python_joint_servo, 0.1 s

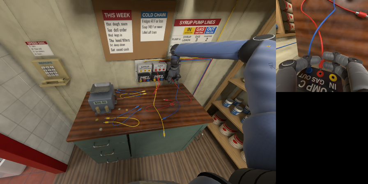R joints 105 43 -118 79 -76 -3 33, 919 -508 1032, 14 -25 -96, -1 97 -25, 4, tips 0 -15 159, 15 11 160, -15 13 161. Torso joints 781. Base. Camera 142 -19 1606, 75 -10 -65, -13 -99 0
arm.servo_j([1.833, 0.758, -2.060, 1.374, -1.328, -0.055, 0.575])
arm.gripper.move(0.004)
arm.move_thumb(0.000, -0.015, 0.159)
arm.move_index(0.015, 0.011, 0.160)
arm.move_middle(-0.015, 0.013, 0.161)
torso.move(0.781)
base.move(0.000, 0.000, 0.000)

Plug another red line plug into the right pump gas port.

arm.servo_j([1.831, 0.749, -2.061, 1.357, -1.328, -0.049, 0.555])
arm.gripper.move(0.000)
arm.move_thumb(0.000, 0.000, 0.150)
arm.move_index(0.015, -0.001, 0.154)
arm.move_middle(-0.015, 0.000, 0.154)
